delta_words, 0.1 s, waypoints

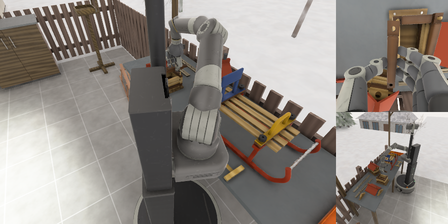R 41 653 1127, -1 100 3, -44 -3 90, 17, tips 0 -21 175, 30 19 178, 0 19 178, -30 20 178. Base. Camera 867, -1 69 72, 100 2 0

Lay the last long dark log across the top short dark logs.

R left 27 down 18 away 12 tipaway 1 ccw 5 close 14t500525488i500486495m500486495r500486495 B501500500
